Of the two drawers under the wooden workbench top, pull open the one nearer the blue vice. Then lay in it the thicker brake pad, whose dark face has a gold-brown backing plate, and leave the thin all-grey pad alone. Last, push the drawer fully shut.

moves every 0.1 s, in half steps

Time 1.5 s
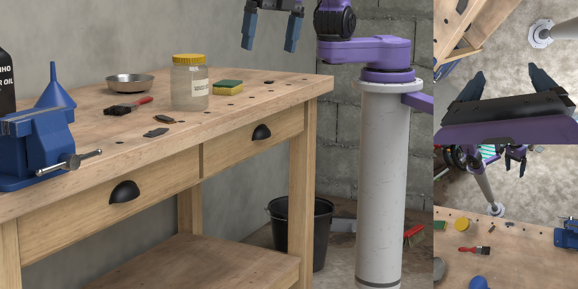C514 R527546622484599505587512548094e569463672

hold
R492504498495500503500
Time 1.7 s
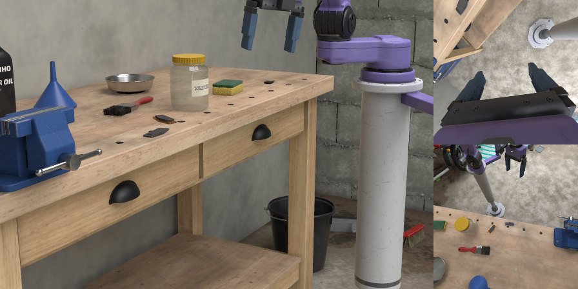C514 R527546622484599504587512548094e569463672

R478512497486500505500
R462520495477500509500
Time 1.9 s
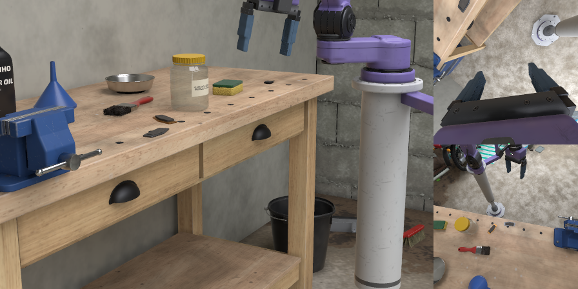C514 R524548621481598498586517547094e568463673

R451526490472502514500
R443530488469502517500
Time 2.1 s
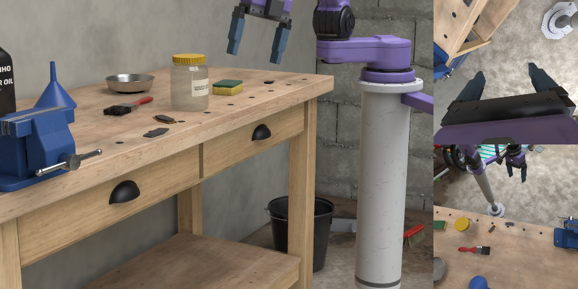C514 R518551620476596487586527544094e568463674

R441532489466504518500
R438536491466506518500
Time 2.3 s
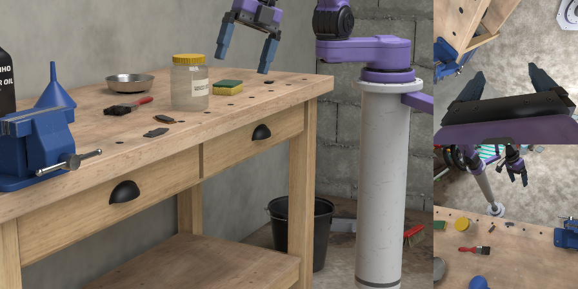C514 R512555619469592476584538538094e566463674

R436540492466508518500
R431550495468510519500
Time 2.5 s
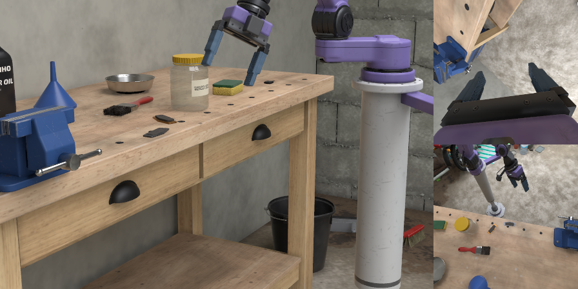C514 R504559618462586466582548530094e562464673

R427562496471514517490
R429572495473516516500
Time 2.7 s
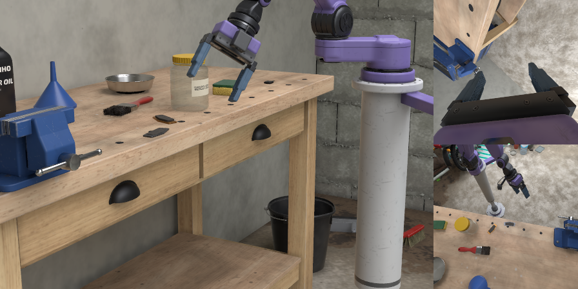C514 R496567617455579459580556520094e555466668

R432580493478518513482
R436586492488522514500
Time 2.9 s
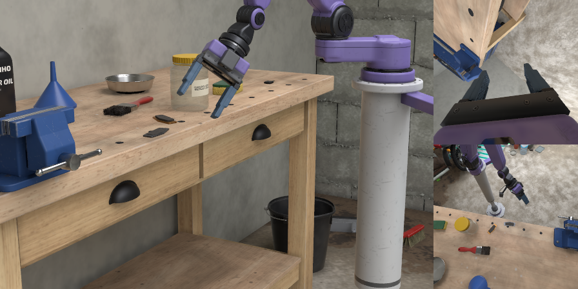C514 R489576617448574457579561510076e544471660

R442590494498528516493
R451590498506530518500
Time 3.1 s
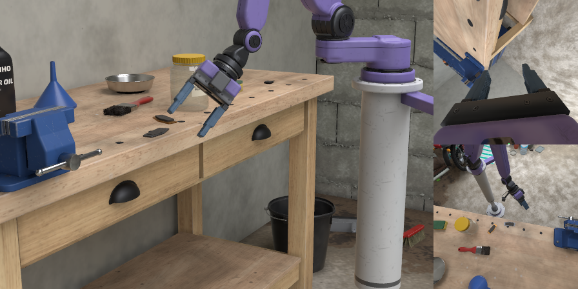C514 R484583616442571461576564504069e534478651

R458586502514532518494
R465580501516532517500
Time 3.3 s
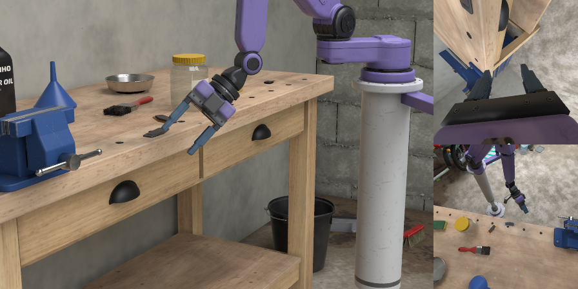C514 R479593616433568472572570498063e527487640

R471578499516530517494
R477574500516530518500
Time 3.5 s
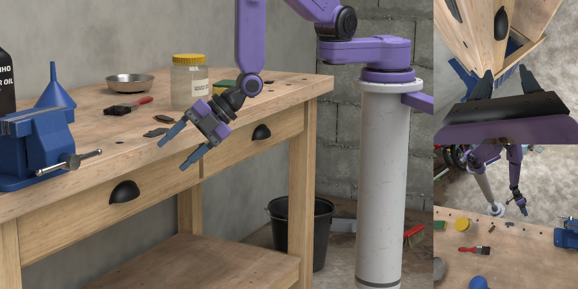C514 R476601616426565484567574494057e524497631

R481568501515530520500
R483564502515528520500
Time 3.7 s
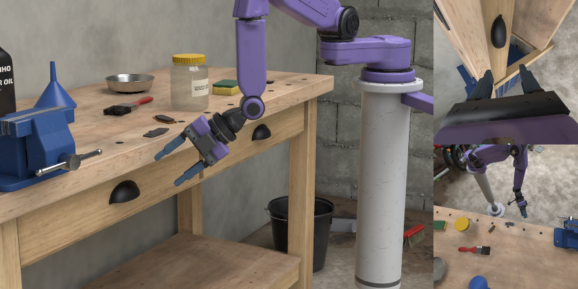C514 R474609617420560496560580492057e522507622

R482560506515528522500
R483552508515526524500
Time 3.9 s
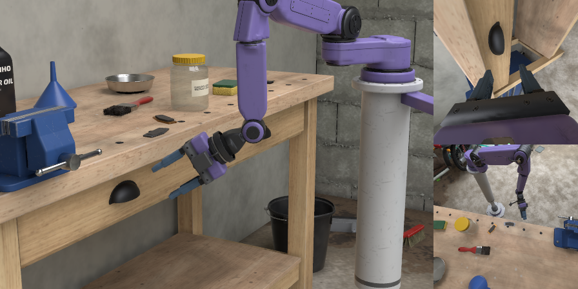C514 R471617618414550511550586490057e522518615

R483546508515524524497
R481538510512522526500
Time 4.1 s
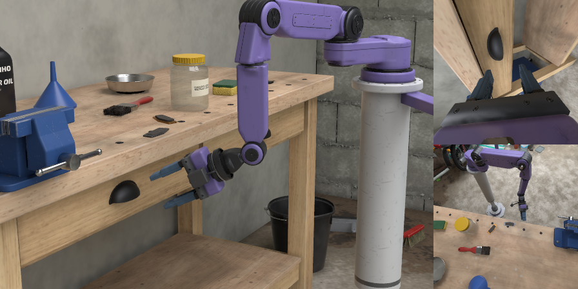C514 R470620618412544519543590491057e523528611

R481532510512520528500
R483524512514520528500
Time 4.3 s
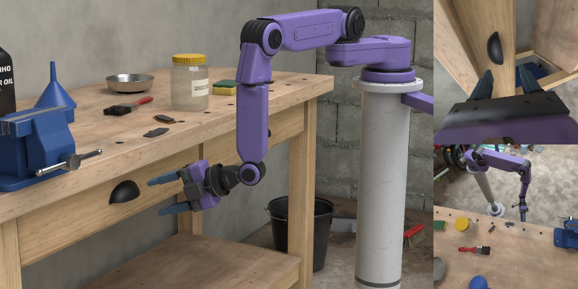C514 R467625620409530530529595493054e523538609

R483518512513518530500
R480512514513516530500
